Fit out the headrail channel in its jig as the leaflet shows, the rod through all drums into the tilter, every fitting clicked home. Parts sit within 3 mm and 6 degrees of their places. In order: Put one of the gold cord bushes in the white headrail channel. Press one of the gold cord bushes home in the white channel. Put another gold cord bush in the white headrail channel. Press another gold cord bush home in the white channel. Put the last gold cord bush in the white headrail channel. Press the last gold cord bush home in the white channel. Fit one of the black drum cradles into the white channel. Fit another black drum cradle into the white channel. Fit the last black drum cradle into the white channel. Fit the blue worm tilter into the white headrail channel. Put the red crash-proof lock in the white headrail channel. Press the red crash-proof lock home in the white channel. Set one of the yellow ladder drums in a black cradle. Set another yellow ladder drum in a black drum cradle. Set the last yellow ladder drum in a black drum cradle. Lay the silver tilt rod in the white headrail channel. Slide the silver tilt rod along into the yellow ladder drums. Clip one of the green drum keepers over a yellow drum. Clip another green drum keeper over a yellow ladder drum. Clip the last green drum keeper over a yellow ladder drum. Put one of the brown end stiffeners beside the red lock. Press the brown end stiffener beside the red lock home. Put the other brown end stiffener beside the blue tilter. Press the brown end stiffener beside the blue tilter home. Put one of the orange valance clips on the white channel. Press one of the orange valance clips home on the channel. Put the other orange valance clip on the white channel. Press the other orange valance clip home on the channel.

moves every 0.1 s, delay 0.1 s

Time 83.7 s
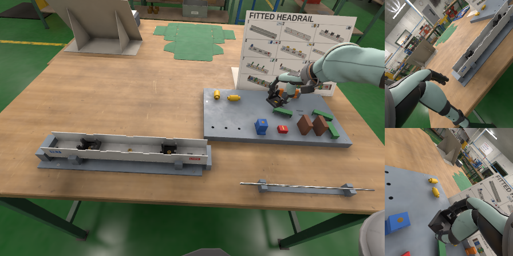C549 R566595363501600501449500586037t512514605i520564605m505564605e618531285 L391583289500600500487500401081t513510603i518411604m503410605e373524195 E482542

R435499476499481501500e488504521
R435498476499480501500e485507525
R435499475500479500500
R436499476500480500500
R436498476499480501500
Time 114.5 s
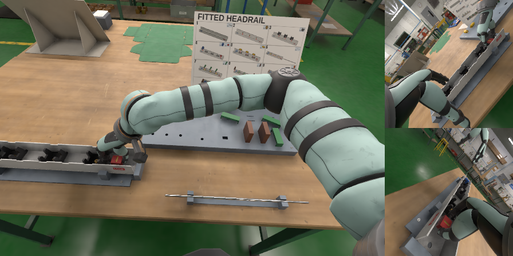C549 R452610314499600500400499502013t513521604i512557605m505538553e548556324 L391583289500600500487500401081t513510603i518411604m503410605e373524195 E482542

R501505499
R500504500t500513497
hold
hold
Rt500509498i501493499
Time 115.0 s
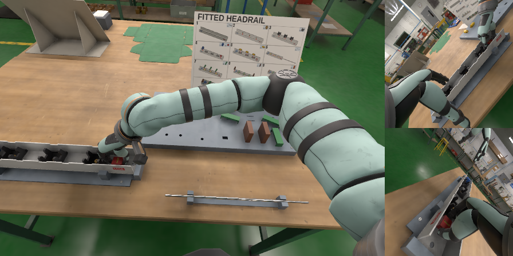C549 R452612314499600500400499502013t512521604i512557605m505538553e548557324 L391584289500600500487500401081t513510603i518411604m503410605e373524195 E482542

R501498500t500503500i500497500
Rt500499500i500500499
Rt500499500i500501500
Rt500498500i500502500
R502496499t500498500i500502500
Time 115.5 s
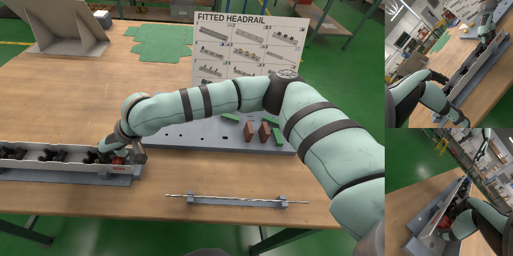C549 R452612314499600500400499502016t512519604i512559605m505538553e548557324 L391584289500600500487500401081t513510603i518411604m503410605e373524195 E482542

R502489499
R501483499m500499502
R501487499t500499500i500501500m500500505
Ri500501501m500500505
Ri500502501m500500505
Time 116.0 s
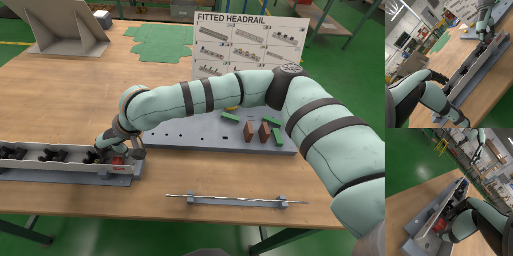C549 R452607314499600500400499502019t512517604i512561605m505537557e549554324 L391584289500600500487500401081t513510603i518411604m503410605e373524195 E482542

Rm500500502
Rm500500502
Rm500500502
R500498499t500505500i500494500m500500503
R498498499
R497499499i500493500
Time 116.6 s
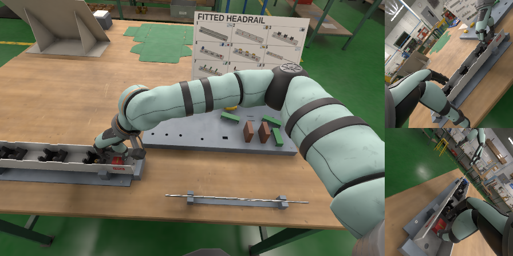C549 R452607314499600500400499502014t512521604i512558606m505537562e548554324 L391583289500600500487500401081t513510603i518411604m503410605e373524195 E482542

R497499500500501499500t500504500i500494500
R497498500t500504500
R497498499
R498500499t501503499i501495498
R500502500t500502500i500499500
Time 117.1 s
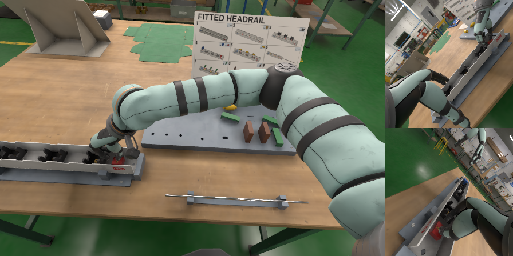C549 R450607314500600500400500503006t513526604i513552605m505537562e545554324 L391584289500600500487500401081t513510603i518411604m503410605e373524195 E482542

R502503500
R502503499
R501503499
R501505500
R500507500
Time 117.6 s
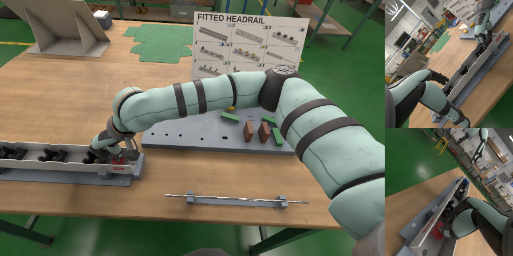C549 R449609314500600500400500503005t512527604i513552606m505537562e545555324 L391583289500600500487500401081t513510603i518411604m503410605e373524196 E482542

R500510501
R501511501t501500500
hold
R500509501t501500501
R500505500
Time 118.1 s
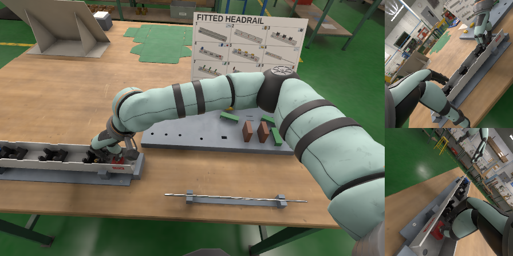C549 R449609315501600500400501503005t512526604i513552606m505537562e544555325 L391584289500600500487500401081t513510603i518411604m503410605e372525197 E482542

R501501500
R502497499t501500501
R502493499
R502488499
R502489498t499500500
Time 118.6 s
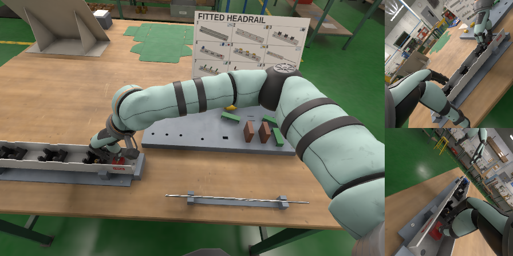C549 R450606314500600500400500503005t513526605i513552606m505537562e546553324 L391583288500600500487500401081t513510603i518411604m503410605e374524195 E482542

Rt499500499
hold
hold
hold
hold
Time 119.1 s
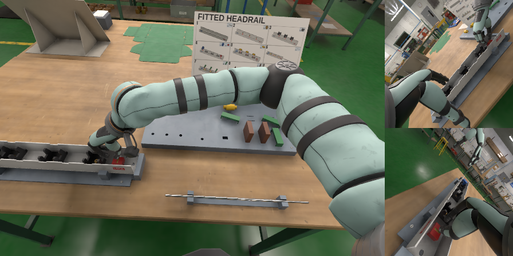C549 R450606314500600500400500503005t513526604i513552606m505537562e546553324 L391584288500600500487500401081t513510603i518411604m503410605e373524195 E482542

hold
R502498500
hold
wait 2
R505485501
R512472506t500498500i500502499
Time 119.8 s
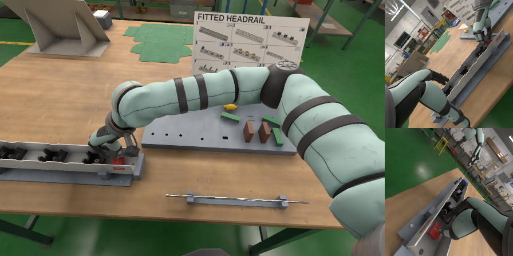C549 R450605314500600500400500503005t513526604i513552606m505537562e546551324 L391584288500600500487500401081t513510603i518411604m503410605e373524195 E482542

R528475517t500492500i500508499
R544484528t500487500i500514500
R553492534t500483500i500517500
R557497537t500486500i500514500
R558499537499499499500
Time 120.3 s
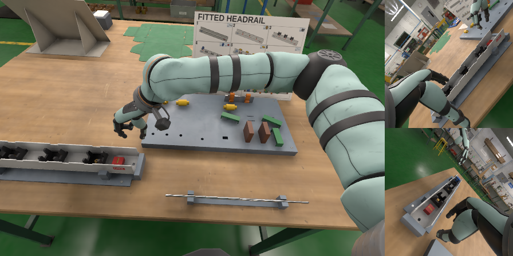C549 R470595328500600500400500503028t512512604i513567605m505537562e570547323 L391583289500600500487500401081t513510603i518411604m503410605e373524195 E482542

R557500536
R557500537500499500500
R557499537
R558499538e527499487
R557499537500499499500e521498489
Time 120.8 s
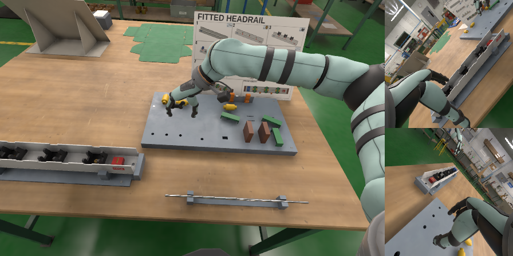C549 R501595349499600500400499502037t512506604i513573605m505537562e591548315 L391583288500600500487500401081t513510603i518411604m503410605e373524195 E482542

R557500537
R555500536
R550501532
R543504527
R531510520
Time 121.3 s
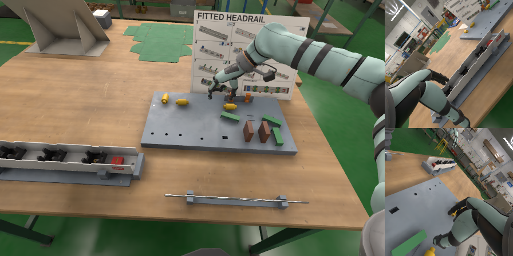C549 R531596368499600500400499501037t512506604i513573605m505537562e596550312 L391583288500600500487500401081t513510603i518411604m503410605e373524195 E482542

R520513512
R510509505
hold
hold
hold
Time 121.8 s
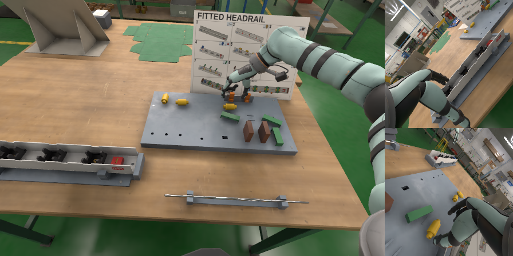C549 R539600373500600500400500501037t512506604i513573605m505537562e596552312 L391583288500600500487500401081t513510603i518411604m503410605e373524195 E482542

hold
R500498499500499500500
R499498500
hold
hold
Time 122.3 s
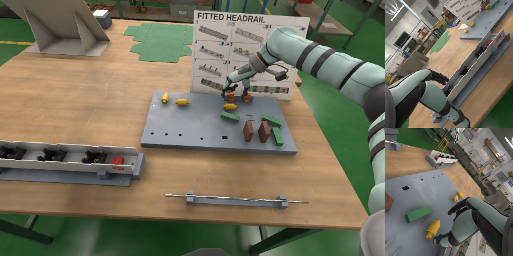C549 R538600374500600500400500500037t512506604i513573605m505537562e595552312 L391583288500600500487500401081t513510603i518411604m503410605e373524195 E482542

R500499498
hold
R500500499
R500506499
R500513499
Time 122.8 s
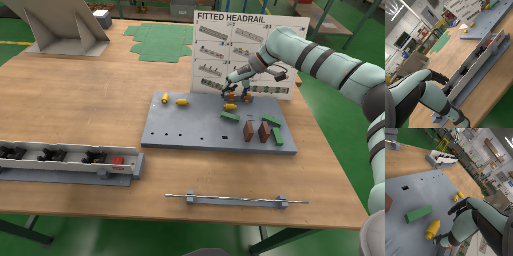C549 R538602374500600500400500500037t512506604i513573605m505537562e595553312 L391583288500600500487500401081t513510603i518411604m503410605e373524195 E482542

R500516499
R501516499
R501513499e497504501
R500510498
R500507498
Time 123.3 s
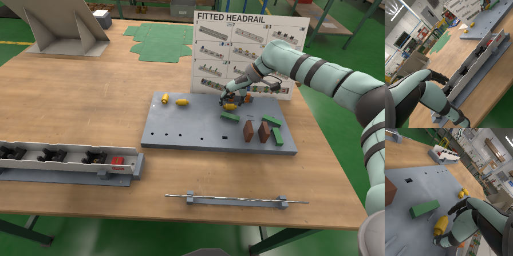C549 R538611374500600500400500500037t512506604i513573605m505537562e594557313 L391583288500600500487500401081t513510603i518411604m503410605e373524195 E482542

R501505499
hold
R500499499
Rt500504500i500496500
Rt500506500i500494500
hold
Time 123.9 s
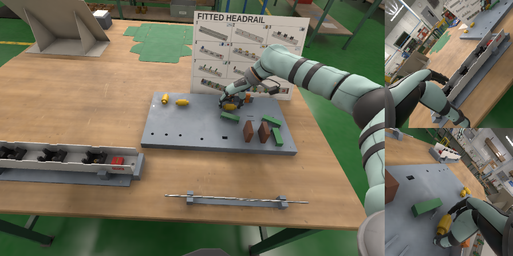C549 R538612373500600500400500500034t512507604i513571605m505537562e594557313 L391583288500600500487500401081t513510603i518411604m503410605e373524195 E482542

R500499499t500505500i500495500
Rt500504500i500495500
Ri500495500
Ri500497500
Rt501507499i501494499m500499498
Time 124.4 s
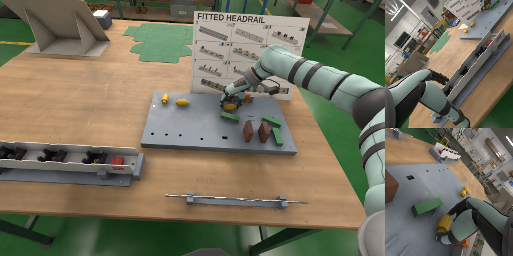C549 R538612374500600500400500500027t512512604i513565605m505537562e594558313 L391583288500600500487500401081t513510603i518411604m503410605e373524195 E482542

Rt501511499i501490499m500500497
Rm500500497
Rt501511499i501489499m500500497
Rm500500497
Ri501489498
Rm500500497
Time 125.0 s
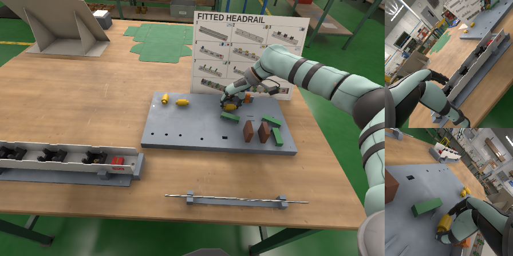C549 R538612374500600500400500500025t513513604i513564605m505537557e594558313 L391583288500600500487500401081t513510603i518411604m503410605e373524195 E482542

hold
hold
R501487499m500500498
R499473498
R491464493
R480461487m500501499
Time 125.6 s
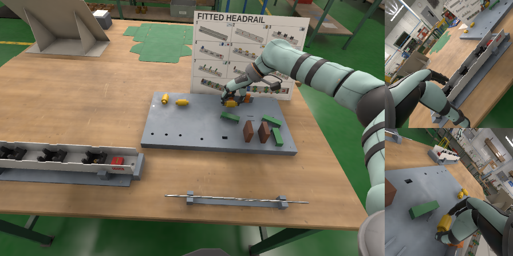C549 R537605373500600500400500500025t513513605i513564605m505537554e595553312 L391583288500600500487500401081t513510603i518411604m503410605e373524195 E482542

R464471478
R451484471
R445493467500501500500e487494508
R444497466e483495510
R444499466e478499512
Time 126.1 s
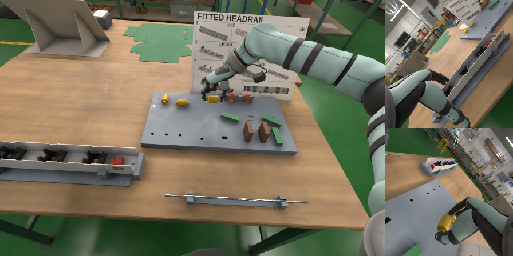C549 R513595359501600500400501501025t513513605i513564605m505538553e591548315 L391583289500600500487500401081t513510603i518411604m503410605e373524195 E482542

R444499467e473500513
R445498467500501501500e468499514
R445498466e464498513
R445499466
R445498466
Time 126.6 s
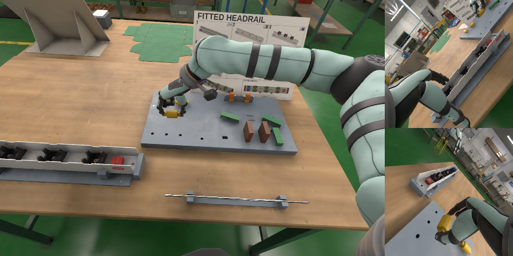C549 R482595341501600500400501502025t513513605i513564605m505538553e572546322 L391583288500600500487500401081t513510603i518411604m503410605e373524195 E482542

R445499466500501501500
R445499467
R446499468
R447499468500501501500
R454504472
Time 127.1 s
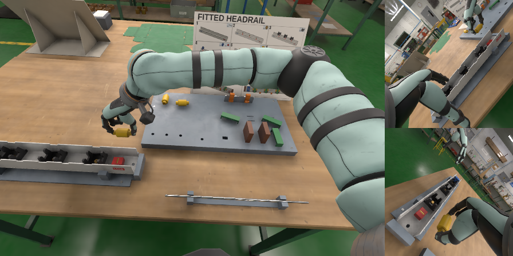C549 R451595323501600500400501503025t513513605i513564605m505538553e544545324 L391584289500600500487500401081t513510603i518411604m503410605e373524195 E482542

R464509477
R479515486
R493518495
R500511499
hold
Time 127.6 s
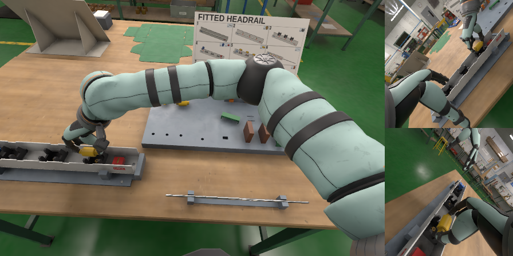C549 R437603315501600500400501504025t513513605i513564605m505538553e533550322 L392584289500600500487500401081t513510603i518411604m503410605e374524195 E482542

hold
R501499499
hold
hold
R502499500
